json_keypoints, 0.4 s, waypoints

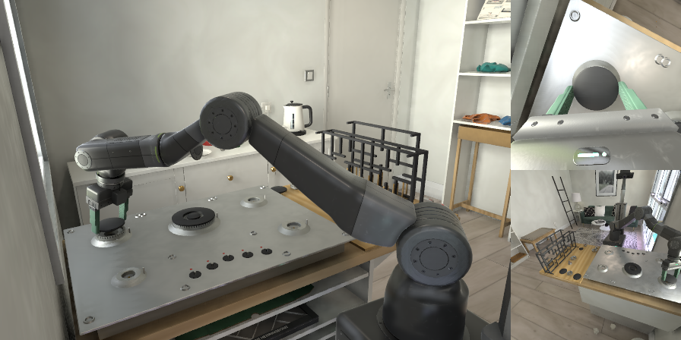R 646 528 94, 21 15 -97, 58 -81 0, 79. Base. Camera -372 528 519, 88 -38 -30, -40 -91 -4
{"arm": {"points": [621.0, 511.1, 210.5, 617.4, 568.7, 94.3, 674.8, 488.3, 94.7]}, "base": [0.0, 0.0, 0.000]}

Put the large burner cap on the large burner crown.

{"arm": {"points": [622.3, 510.4, 194.7, 621.6, 564.4, 79.0, 672.2, 493.6, 78.4]}, "base": [-0.1, -0.1, 0.000]}
